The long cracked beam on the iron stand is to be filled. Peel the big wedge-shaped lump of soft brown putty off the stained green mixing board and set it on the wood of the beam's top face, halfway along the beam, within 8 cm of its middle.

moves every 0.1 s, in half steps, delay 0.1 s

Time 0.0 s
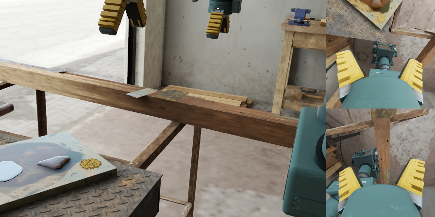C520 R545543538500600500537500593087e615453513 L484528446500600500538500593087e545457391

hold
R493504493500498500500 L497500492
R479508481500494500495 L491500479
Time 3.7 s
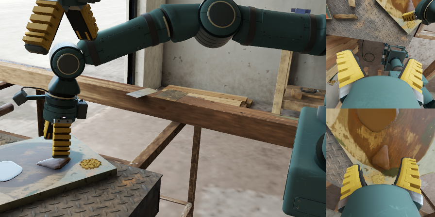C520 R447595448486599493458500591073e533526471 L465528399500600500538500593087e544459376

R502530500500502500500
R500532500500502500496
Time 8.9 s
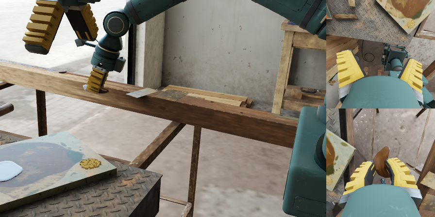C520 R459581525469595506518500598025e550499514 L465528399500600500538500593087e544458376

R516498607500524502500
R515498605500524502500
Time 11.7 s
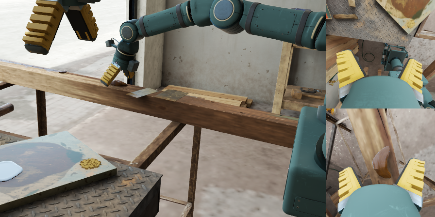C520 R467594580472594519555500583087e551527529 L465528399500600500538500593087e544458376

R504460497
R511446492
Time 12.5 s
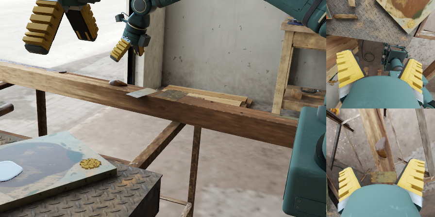C520 R476571574471594519555500583087e561499530 L465528399500600500538500593087e544458376

R516480487
hold
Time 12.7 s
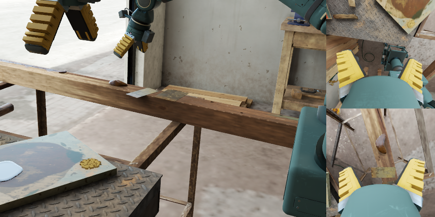C520 R479567572471594519555500583087e564493529 L465528399500600500538500593087e544458376

hold
hold
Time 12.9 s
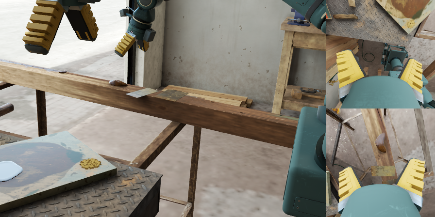C520 R479567572471594519555500583087e565491529 L465528399500600500538500593087e544458376

hold
hold
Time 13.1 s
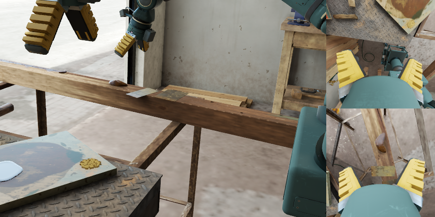C520 R479567572472594519555500583087e565492529 L465529399500600500538500593087e544458376

R500500500
hold
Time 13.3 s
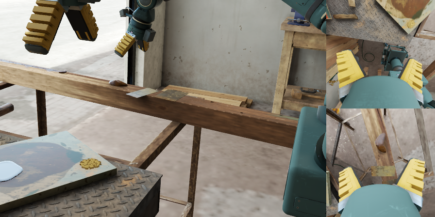C520 R479567572472594519555500583087e565492529 L465528399500600500538500593087e544458376

hold
hold
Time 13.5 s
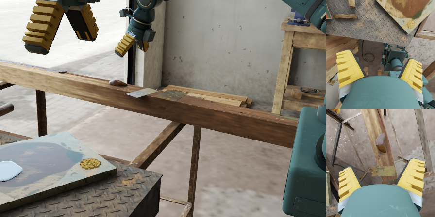C520 R479567572472594519555500583087e565492529 L465528399500600500538500593087e544458376

hold
hold
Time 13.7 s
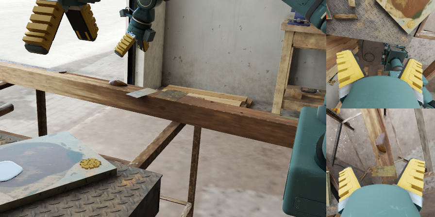C520 R479567572472594519555500583087e565492529 L465528399500600500538500593087e544458376

hold
hold
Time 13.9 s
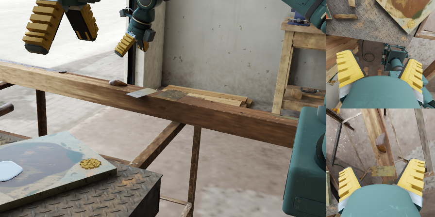C520 R479567572472594519555500583087e565492529 L465528399500600500538500593087e544458376

hold
hold
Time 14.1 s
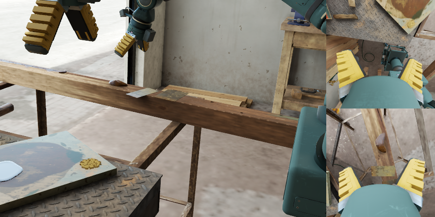C520 R479567572472594519555500583087e565492529 L465528399500600500538500593087e544458376

hold
hold
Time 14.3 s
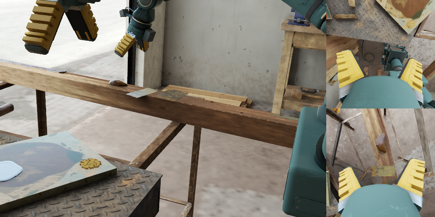C520 R479567572472594519555500583087e565492529 L465528399500600500538500593087e544458376

done
